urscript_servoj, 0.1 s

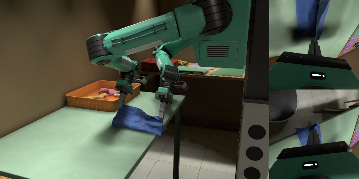R joints 58 16 -109 122 -146 58 120, 275 106 67, 2 51 -86, 3 86 51, 2. L joints 74 13 -107 95 68 -102 -94, 489 82 83, 2 51 -86, 2 86 51, 2. Torso joints 743. Base. Camera -26 1189 489, 36 -90 -26, -93 -37 -1
servoj([1.0152, 0.2816, -1.9070, 2.1311, -2.5492, 1.0125, 2.0981]) # right
rq_move(250) # right
servoj([1.2842, 0.2340, -1.8664, 1.6640, 1.1914, -1.7829, -1.6436]) # left
rq_move(251) # left
set_torso([0.743])
set_base([0.000, 0.000, 0.0000])

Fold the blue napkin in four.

servoj([0.9800, 0.3290, -1.9145, 2.1296, -2.6111, 0.9454, 2.0925]) # right
rq_move(247) # right
servoj([1.2977, 0.1710, -1.9324, 1.6101, 1.2158, -1.7659, -1.6271]) # left
rq_move(247) # left
set_torso([0.744])
set_base([0.000, 0.000, -0.0006])
